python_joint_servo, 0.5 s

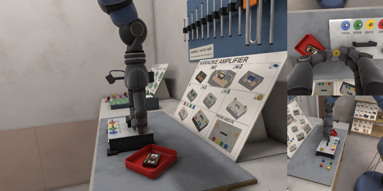R joints 131 35 -119 122 -70 26 105, 632 -154 86, -1 0 -100, 37 93 0, 22, tips 0 -23 176, 15 22 178, -15 22 178. Torso joints 450. Base. Camera 419 -614 252, 45 88 -16, 88 -46 -7
arm.servo_j([2.282, 0.614, -2.072, 2.131, -1.217, 0.450, 1.829])
arm.gripper.move(0.022)
arm.move_thumb(0.000, -0.023, 0.176)
arm.move_index(0.015, 0.022, 0.178)
arm.move_middle(-0.015, 0.022, 0.178)
torso.move(0.450)
base.move(0.000, 0.000, 0.000)

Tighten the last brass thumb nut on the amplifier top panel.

arm.servo_j([2.303, 0.603, -2.105, 2.129, -1.187, 0.450, 0.915])
arm.gripper.move(0.023)
arm.move_thumb(0.000, -0.023, 0.177)
